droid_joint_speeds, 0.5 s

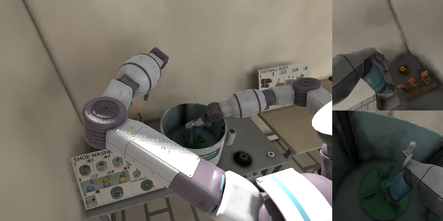R joints 109 24 -106 98 74 -39 40, 654 151 99, -28 12 -95, 69 72 -11, 44, tips 22 25 153, 34 89 155, 9 90 155. L joints 141 49 -113 90 75 -108 123, 778 428 406, -1 1 -100, -2 -100 -1, 62, tips 22 -16 154, 34 -99 155, 9 -99 155. Torso joints 444. Base. Camera -14 474 1021, 72 -18 -67, -27 -96 -3

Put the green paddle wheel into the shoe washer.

[0.22, 0.05, 0.11, 0.14, 0.21, -0.17, 0.00, 0.49, 0.000, -0.019, 0.001, 0.000, 0.021, 0.000, 0.000, 0.019, 0.001, 0.00, 0.00, 0.00, 0.00, 0.00, 0.00, 0.00, 0.48, 0.000, 0.000, 0.000, 0.000, 0.000, 0.000, 0.000, 0.000, 0.000, -0.001, 0.000, 0.000, 0.000]
